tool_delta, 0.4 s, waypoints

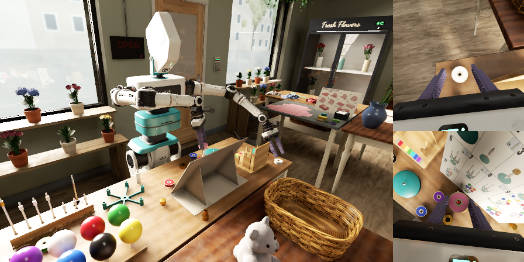R 57 541 1100, 22 97 -5, -25 0 -97, 55. L 575 664 1250, 40 80 -45, -75 0 -66, 72. Base. Camera 733, 1 38 92, 100 -3 0

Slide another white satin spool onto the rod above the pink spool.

R496502515500500500492 L483500527501500499500 B500500500
